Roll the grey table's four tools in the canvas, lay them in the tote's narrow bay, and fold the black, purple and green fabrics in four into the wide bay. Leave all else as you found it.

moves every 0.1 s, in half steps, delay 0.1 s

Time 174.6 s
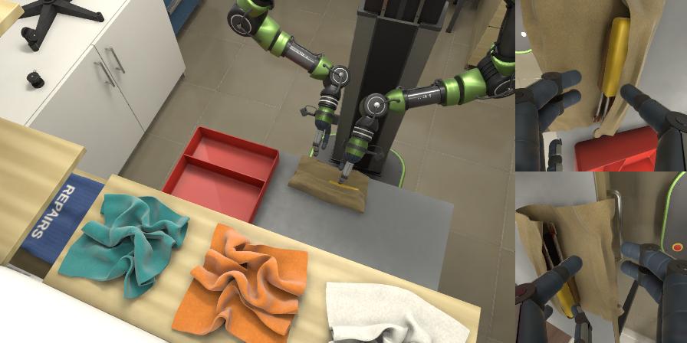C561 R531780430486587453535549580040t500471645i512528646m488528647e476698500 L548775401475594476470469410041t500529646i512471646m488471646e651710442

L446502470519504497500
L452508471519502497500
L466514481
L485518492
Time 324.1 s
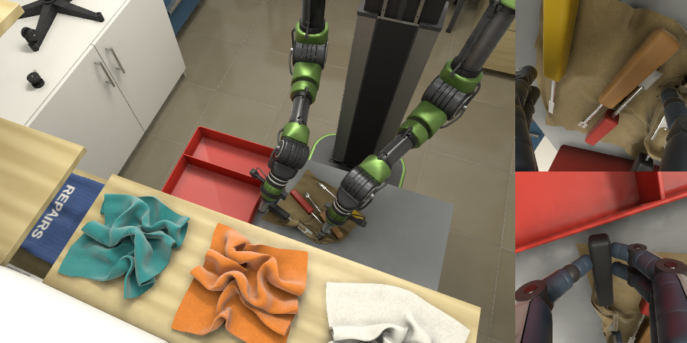C561 R490776378486599505556504583016t500483644i512516646m488516646e523714474 L538785370494595530447522418126t500575646i512427647m488427646e613712426

R496478501503498508500 Lt500499500
R495478503505498509500
R498478502503498507500
R498480502503496507500
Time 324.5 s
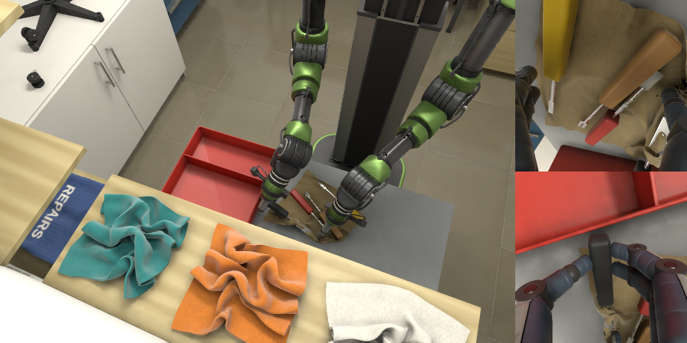C561 R489773378481598507554504584016t500483644i512516646m488517646e523714474 L538785370494595530447522418126t500574645i512427647m488427646e613712426

R498480502503496507500
R495480503503498507500
R491480505503498507500
R487482508 Lt500499501
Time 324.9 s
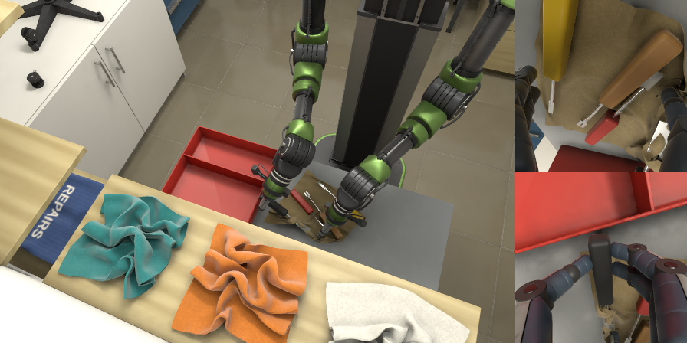C561 R489770378477597509553505585016t500483644i512516646m488517646e523714474 L538785370494595530447522418126t500574645i512427647m488427646e613712426

R484486510501498504500
R484488510502498502500
R491490507
hold
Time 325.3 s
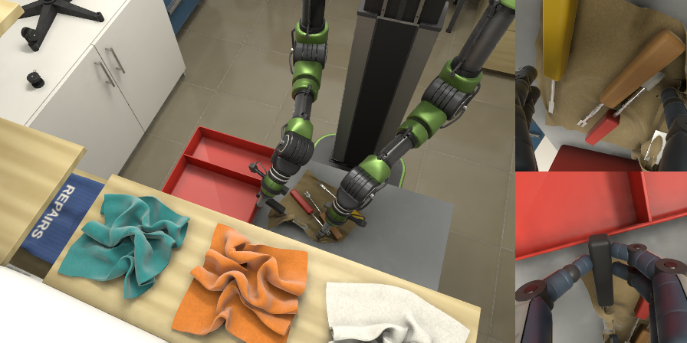C561 R487768379475596510551505586016t500483644i512516646m488517646e523714474 L538785370494595530447522418126t500575646i512427647m488427646e613712426

hold
R498496502
hold
hold
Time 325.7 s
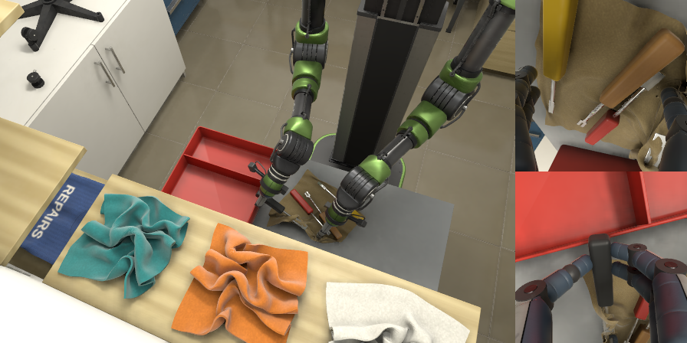C561 R486768380475596510551505586016t500483644i512516646m488516646e523714474 L538785370494595530447522418126t500574646i512427647m488427646e613712426

hold
R500498500
Lt500498500
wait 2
Lt500498501
